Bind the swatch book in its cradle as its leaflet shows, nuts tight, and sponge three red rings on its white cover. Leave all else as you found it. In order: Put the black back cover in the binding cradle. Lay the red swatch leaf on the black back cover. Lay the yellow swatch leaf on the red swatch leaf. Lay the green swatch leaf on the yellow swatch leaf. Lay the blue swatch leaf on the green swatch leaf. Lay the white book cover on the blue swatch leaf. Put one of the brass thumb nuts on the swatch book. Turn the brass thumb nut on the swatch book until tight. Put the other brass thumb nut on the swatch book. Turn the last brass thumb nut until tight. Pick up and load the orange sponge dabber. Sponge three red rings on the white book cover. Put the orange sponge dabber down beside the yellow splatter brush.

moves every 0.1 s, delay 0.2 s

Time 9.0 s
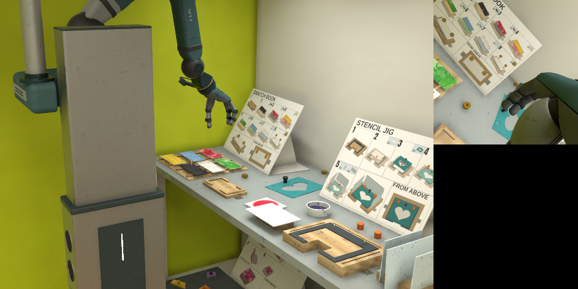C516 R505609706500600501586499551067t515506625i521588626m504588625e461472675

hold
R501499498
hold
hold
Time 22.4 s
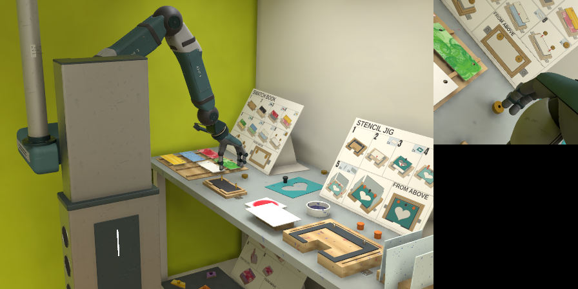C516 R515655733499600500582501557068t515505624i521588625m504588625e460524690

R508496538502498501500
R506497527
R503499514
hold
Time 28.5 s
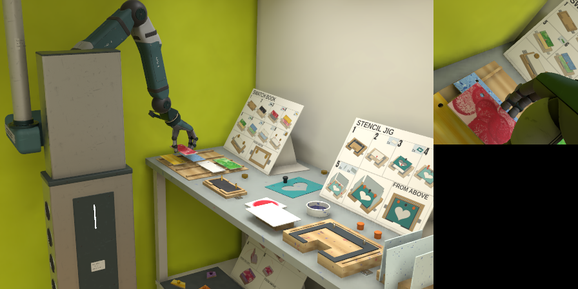C516 R465654781498600505578499562055t515512624i521583625m504581626e426518740

R500499501
hold
B498500500
B490500500
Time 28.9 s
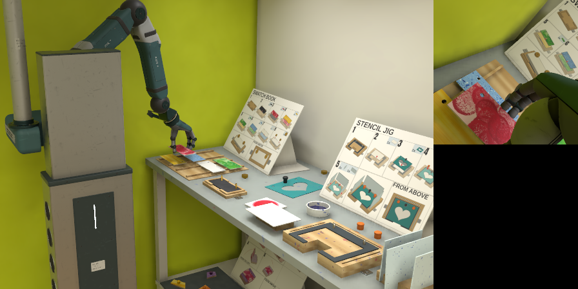C516 R465654781498600505578499562055t515512624i521583625m504581626e426518740

B478500501
B467500501
B457500501
B449500501
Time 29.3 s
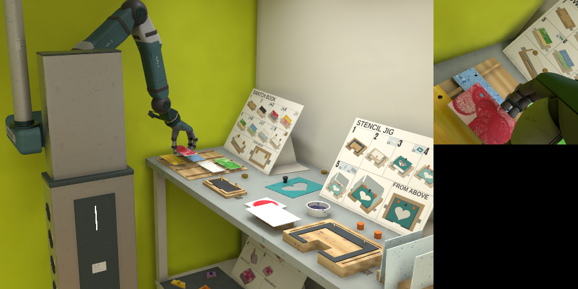C516 R468654775498600504578499562055t515512624i521583625m504581626e430518732

B443500502
B438500502
B435500502
B434500502
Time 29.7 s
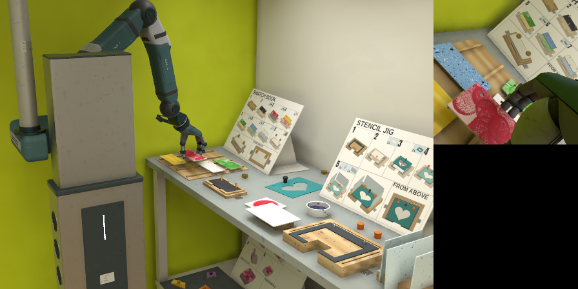C516 R479654755498600504578499562055t515512624i521583625m504581626e442518711

B436500502
B440500502
B446500502
B453500501
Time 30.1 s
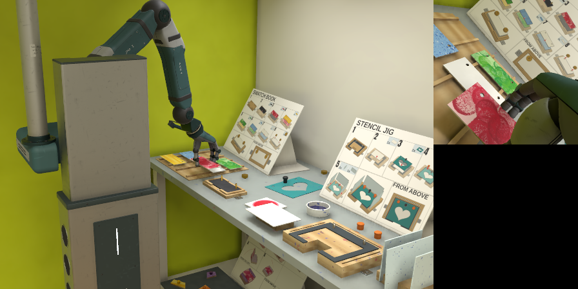C516 R493654731498600505578499563055t515512624i521583625m504581626e455518687

B462500501
B473500501
B484500500
hold
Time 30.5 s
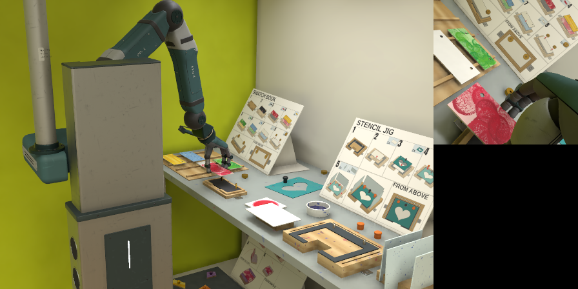C516 R502654715498600505578499563055t515512624i521583625m504581626e464518672

hold
R505506492500502500500 B500500500
R511511483500504499500
R511511483500504499500
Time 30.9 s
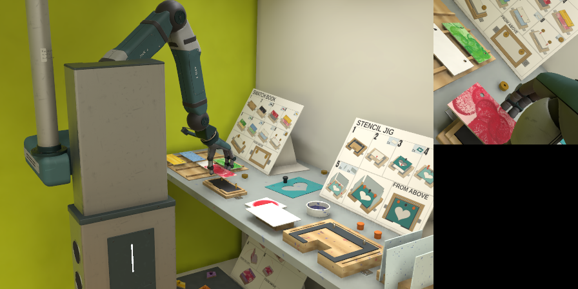C516 R503654712498600504578499563055t515512624i521583625m504581626e465519671

R507509488
R504507494
R502507497
R501507499
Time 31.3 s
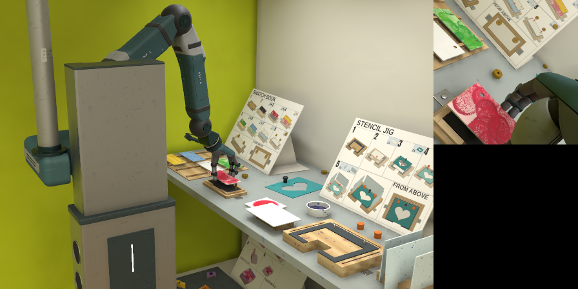C516 R507659706499600504581498559055t515512624i521583625m504581626e469522670

R500507500
R499509499
R500510499499500500500
R500506500
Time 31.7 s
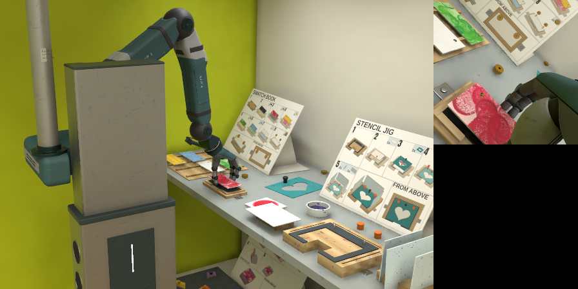C516 R507662706499600504581498559055t515512624i521583625m504581626e471525671

R500502500500500500500
hold
hold
hold
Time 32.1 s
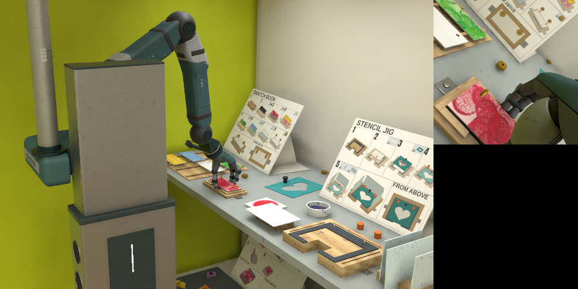C516 R507664706499600504580498559055t515512624i521583625m504581626e472526671

R500500499
hold
Rt501504500
Rt500501500i500499500m500499500
Rt500499500i500501500m500501500
Rt500497500i500504500m500504500
Rt500495500i500506500m500506500
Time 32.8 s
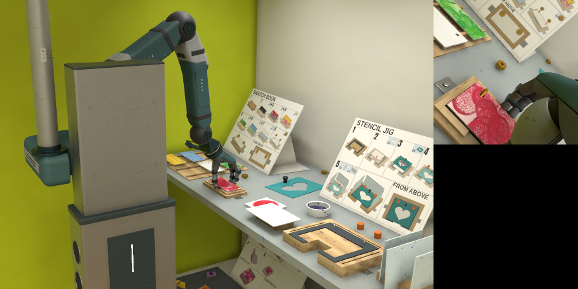C516 R507664705499600504580499559056t515511624i521583626m504581626e472526671

Rt500494500m500508500
Rt500496500i500502500m500507500
Rt500499500m500506500
Rm500503499
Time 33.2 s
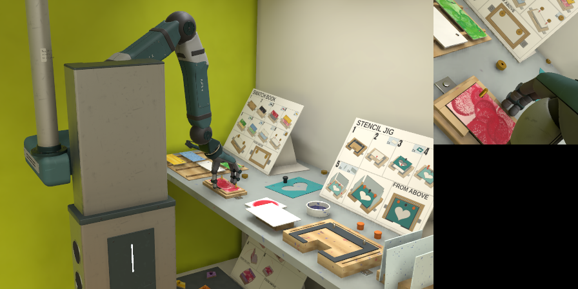C516 R507664705499600504580499559068t515505624i521588626m504588626e472526671

Rm500500499
Rm500498500
Rm500497500
hold
R500498500m500499500
R500489500
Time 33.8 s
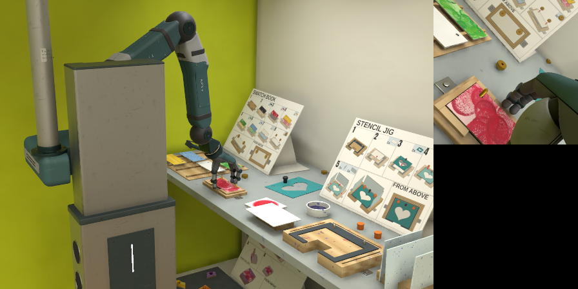C516 R507664705499600504580499559067t515506624i521588626m504588625e472526671

R497480500
R486478500500499501500
R475481500500498502500
R473486500500497502500
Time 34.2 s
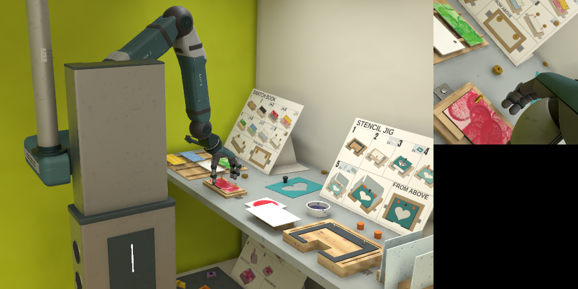C516 R505657705498600504580499560067t515506624i521588626m504588625e468520669

R476491500
R486496500500499501500
hold
hold
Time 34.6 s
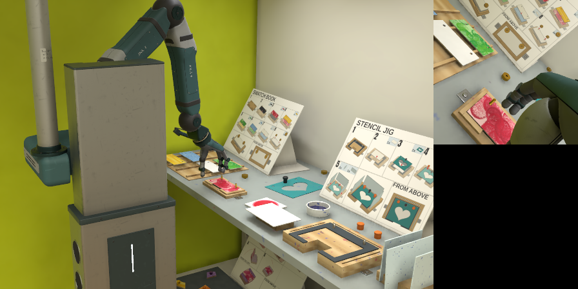C516 R495653705496600504578500562067t515506624i521588626m504588625e462515669

R500500501500500500500
hold
hold
B502500500
B510500500
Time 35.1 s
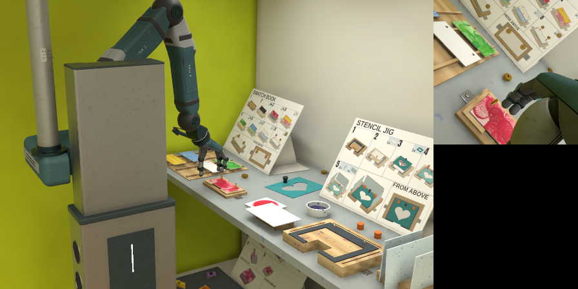C516 R495653705496600504578500562067t515506624i521588626m504588625e462515669

B521500500
B532500500
B542500500
B550500499
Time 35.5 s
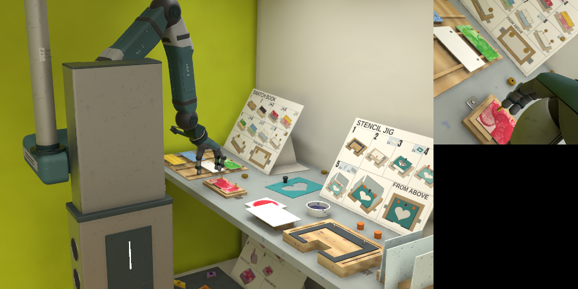C516 R491653713496600504578500562067t515506624i521588626m504588625e458515676

B556500499
B561500499
B565500500
B566500500
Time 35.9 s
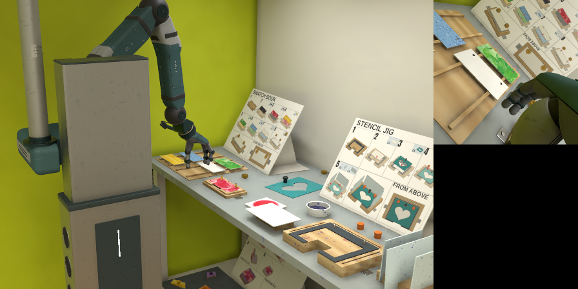C516 R479653733496600504578500562067t515506624i521588626m504588625e446515697

B565500500
B562500499
B557500499
B550500500
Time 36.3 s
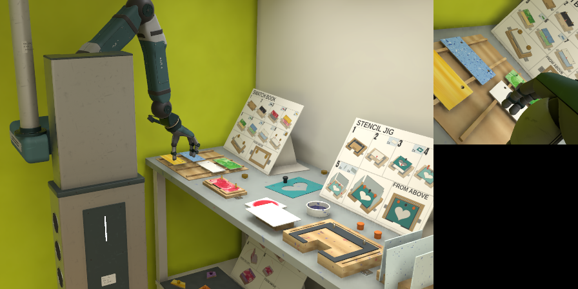C516 R465653758496600504578500562067t515506624i521588626m504588625e432515722

B542500500
B533500500
B523500500
B512500500
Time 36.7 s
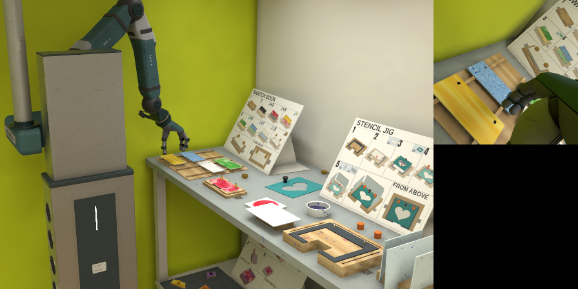C516 R455653775496600504578500562067t515506624i521588626m504588625e423515738

hold
hold
hold
hold
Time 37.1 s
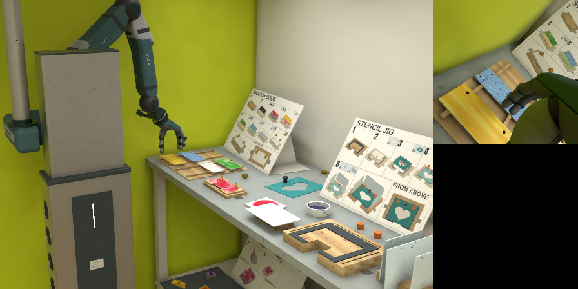C516 R454653777496600504578500562067t515506624i521588626m504588625e421515741

R501509510500499500500
R503517519501497499500
R502521519501497499500
R501520515501498499500
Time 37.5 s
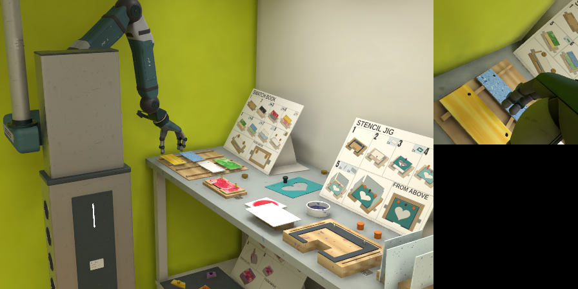C516 R455657781497600505577500564067t515506624i521588626m504588625e423519744

R500519508
R500516503
R500510501
R500505500
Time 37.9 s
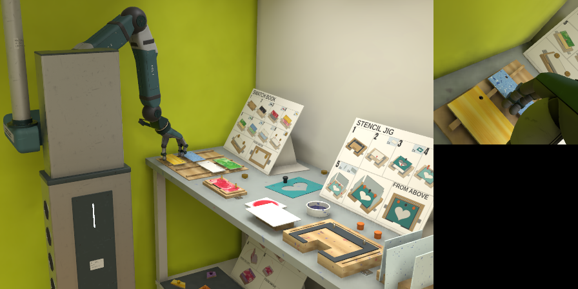C516 R455665785497600505576499565067t515506624i521588626m504588625e425527749

hold
hold
Rt500505500i500496500m500495500
hold
Ri500496500m500495500
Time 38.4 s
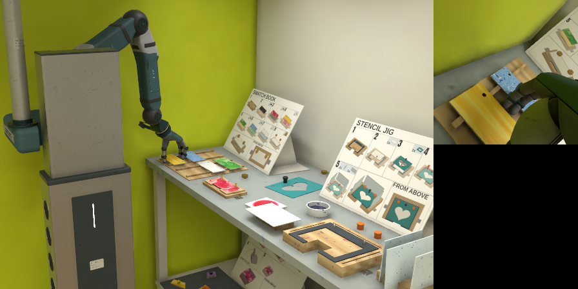C516 R455666785497600505576498565067t515506624i521588626m504588625e426528749

Rt500504500i500495500m500495500
Rt500504500m500495500
Rt500499500i500501500m500495500
Ri500501500m500495500
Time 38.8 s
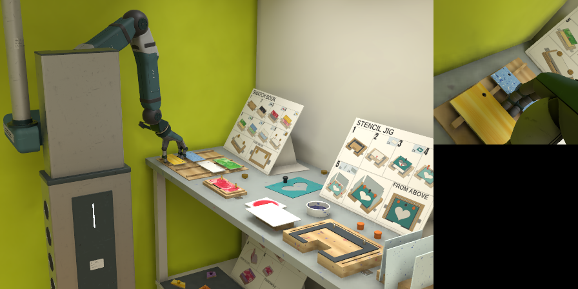C516 R455666785497600506576498565057t515510624i521583626m504582625e426528749

Rt500503500i500498500m499500500
R500498500t500507500i500496500m500501500
R500492500
R500484500m501499500
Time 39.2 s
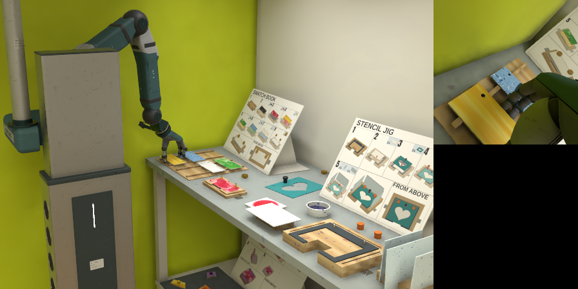C516 R455666785497600505576498565056t515509624i521583626m504579625e426527749

R503479501m500498500
R506479504t500504500
R510482506
R511486507500501500500
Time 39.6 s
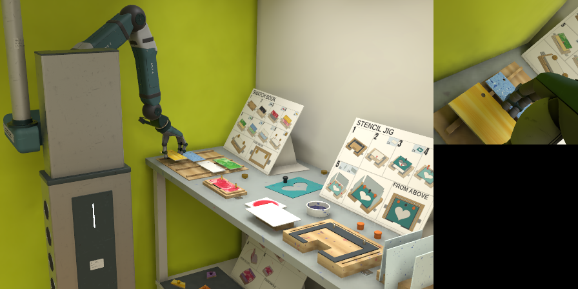C516 R456659786498600506576498565055t515511625i521583626m504580626e423521746

R508492504
hold
hold
hold
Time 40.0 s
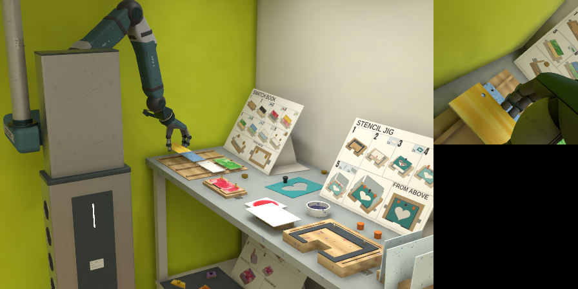C516 R460654788497600505576498564055t515511625i521583626m504580626e422519744

B498500500
B491500500
R500500500 B480500500
B469500500
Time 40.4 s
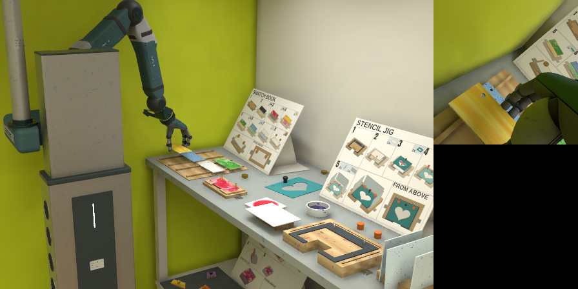C516 R460654787498600505576498565055t515511625i521583626m504580626e423519743

B460500500
B452500500
B446500500
B440500499
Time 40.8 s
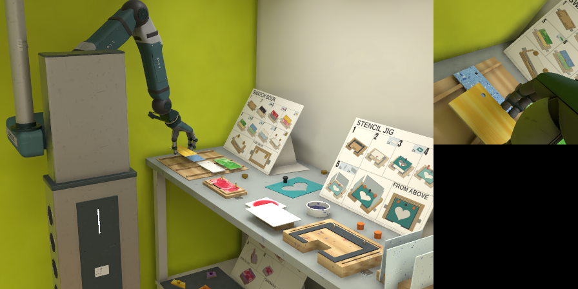C516 R469654772498600505576498565055t515511625i521583626m504580626e431519728

B436500499
B434500500
B433500500
B434500500
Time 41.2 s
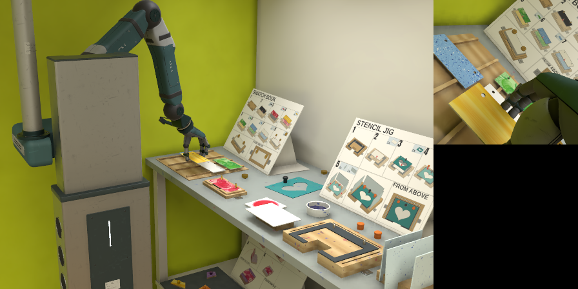C516 R483654748498600506576498564055t515511625i521583626m504580626e445519705

B438500500
B442500500
B449500499
B456500499
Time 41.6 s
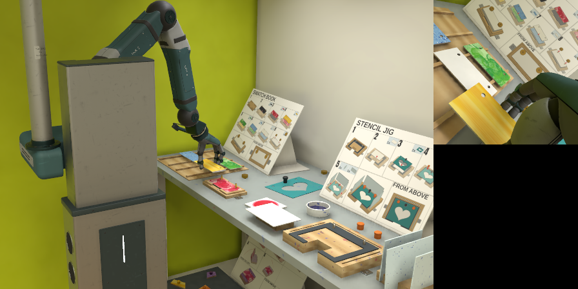C516 R496654724497600506576498564055t515511625i521583626m504580626e459519681

B465500500
B475500500
B485500500
hold
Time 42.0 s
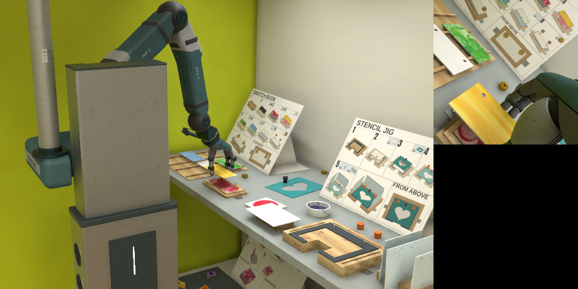C516 R505654710497600506577498564055t515511625i521583626m504580626e467519667

hold
R503507496500502500500 B500500500
R506513491501503500500
R505513492
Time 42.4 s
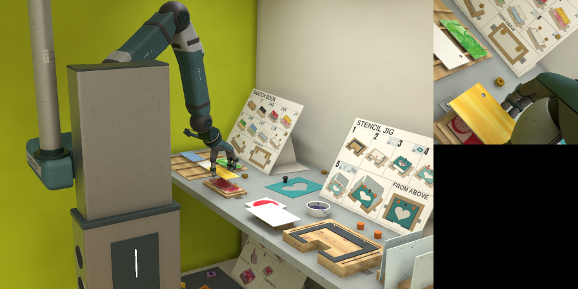C516 R506655708497600506577498563055t515511625i521583626m504580626e468519666

R502509497
R501506499
R501505499500500500500
R501506499
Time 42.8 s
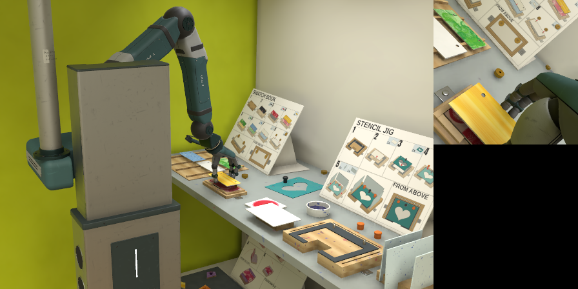C516 R507660706498600506578498562055t515511625i521583626m504580626e471523666

R500507500
R500508500
R500508500
R500505500
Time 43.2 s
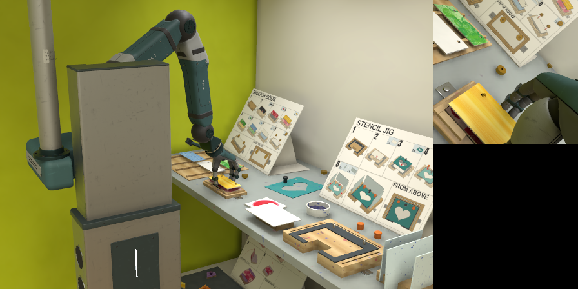C516 R507663706498600506578498562055t515511625i521583626m504580626e472526668

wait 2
Rt501502500i500498500m500499500
Rt500499500i500499500m500499500
Rt500498500i500502500m500502500
Rt500496500i500505500m500505500
Rt500496500i500506500m500506500
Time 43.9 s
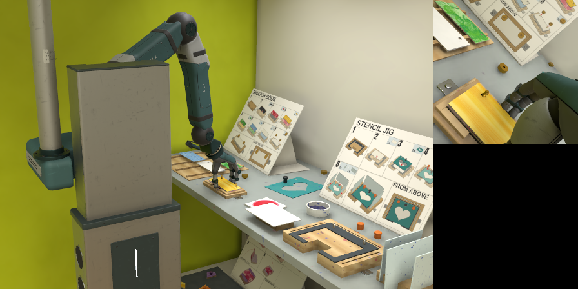C516 R507664706498600506578498562056t515510625i521583626m504580626e473527668

Rt500496500i500503500
Rt500498500i500501500m500504500
hold
hold
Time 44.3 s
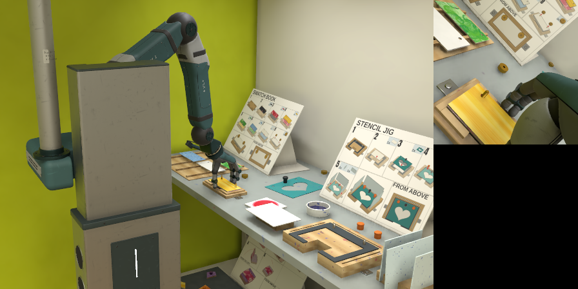C516 R507664706498600506578498562066t515505625i522588626m504586626e473527668

hold
R500489499
R503479499500501500500
R515480494500503500500
R530487489499505500500
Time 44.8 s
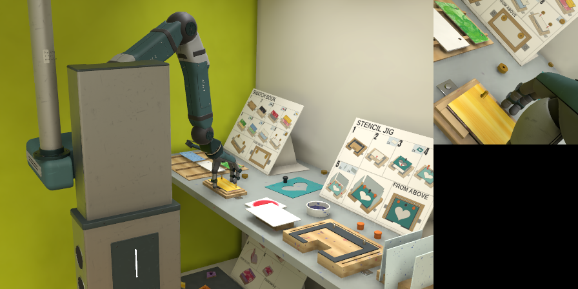C516 R507661706498600506579498562067t515505625i522588626m504588626e471523666

R541492487498506499500
R546495484498506499500
R548496483498506499500
R549495482498506499500
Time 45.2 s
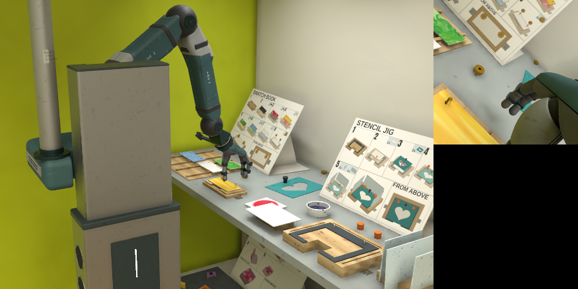C516 R521656701499600505583498556067t515505625i522588626m504588626e476522660

R549495482498506500500
R546496483498505500500
R538497486498504499500
R527498489
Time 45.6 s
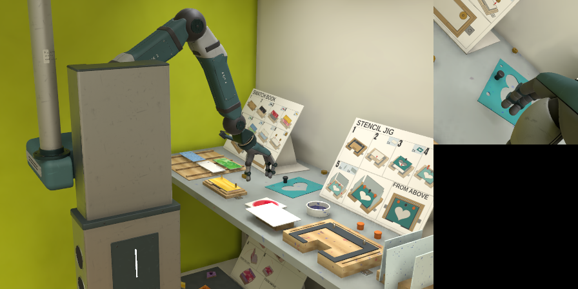C516 R542654694499600502588500548067t515505625i522588626m504588626e482525654

R514499493
R505499497500501499500
hold
R500500499500500500500
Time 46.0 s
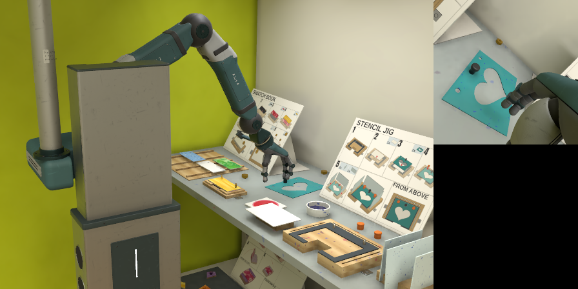C516 R552653690500600500589500545067t515505625i522588626m504588626e484527652

hold
hold
B506500500
B516500500
B527500500
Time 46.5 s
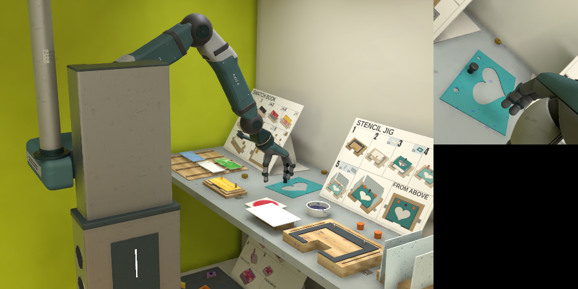C516 R552653690500600500589500545067t515505625i522588626m504588626e484527652

B536500500
B545500500
B553500499
B559500499
